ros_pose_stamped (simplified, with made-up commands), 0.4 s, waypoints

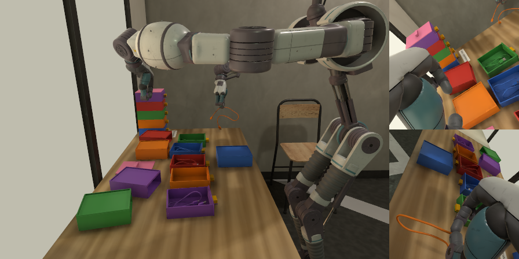R 476 -301 158, 0 2 -100, 30 95 2, 0, tips 24 47 133, 28 65 136, 9 55 81. L 818 139 306, 0 0 -100, 2 100 0, 24, tips 24 -27 133, 25 -89 136, 9 -54 93. Base. Camera 589 1196 509, 3 -95 -31, -100 -3 -3
right_pose: {position: {x: 0.4762, y: -0.3006, z: 0.1576}, orientation: {x: -0.153, y: -0.988, z: -0.010, w: 0.004}}
right_gripper: {position: 0.0000}
right_thumb: {thumb_x: 0.0244, thumb_y: 0.0472, thumb_z: 0.1332}
right_index: {index_x: 0.0280, index_y: 0.0650, index_z: 0.1362}
right_middle: {middle_x: 0.0089, middle_y: 0.0552, middle_z: 0.0810}
left_pose: {position: {x: 0.8182, y: 0.1391, z: 0.3056}, orientation: {x: -0.008, y: -1.000, z: 0.001, w: 0.002}}
left_gripper: {position: 0.0235}
left_thumb: {thumb_x: 0.0239, thumb_y: -0.0275, thumb_z: 0.1331}
left_index: {index_x: 0.0248, index_y: -0.0888, index_z: 0.1356}
left_middle: {middle_x: 0.0089, middle_y: -0.0540, middle_z: 0.0931}
base: {forward: 0.0000, left: 0.0000, turn_left: 0.000}

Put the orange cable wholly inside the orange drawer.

right_pose: {position: {x: 0.4927, y: -0.1700, z: 0.2192}, orientation: {x: -0.108, y: -0.994, z: -0.006, w: 0.006}}
right_thumb: {thumb_x: 0.0248, thumb_y: 0.0502, thumb_z: 0.1320}
right_index: {index_x: 0.0287, index_y: 0.0609, index_z: 0.1338}
right_middle: {middle_x: 0.0089, middle_y: 0.0553, middle_z: 0.0810}
left_pose: {position: {x: 0.8188, y: 0.1393, z: 0.3052}, orientation: {x: -0.008, y: -1.000, z: 0.001, w: 0.002}}
left_gripper: {position: 0.0239}
left_thumb: {thumb_x: 0.0240, thumb_y: -0.0268, thumb_z: 0.1332}
left_index: {index_x: 0.0246, index_y: -0.0888, index_z: 0.1355}
left_middle: {middle_x: 0.0089, middle_y: -0.0540, middle_z: 0.0932}
base: {forward: 0.0001, left: 0.0000, turn_left: 0.000}
